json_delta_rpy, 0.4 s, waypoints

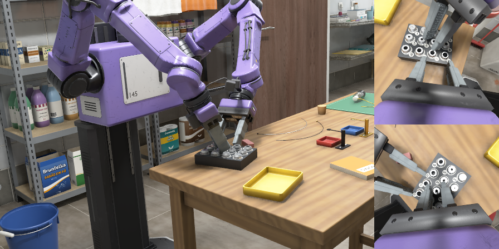R 522 -98 43, 22 34 -91, 84 -54 0, 25. L 492 -43 32, 16 -71 -69, -98 -22 0, 51. Camera 1237 -931 405, -68 68 -27, 72 69 -7

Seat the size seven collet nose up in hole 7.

{"right": {"position": {"x": -2.5, "y": -3.5, "z": 26.4}}, "left": {"position": {"x": 0.1, "y": -0.1, "z": 4.4}, "rotation": {"roll": 0.5, "pitch": 0.0, "yaw": -0.1}}}
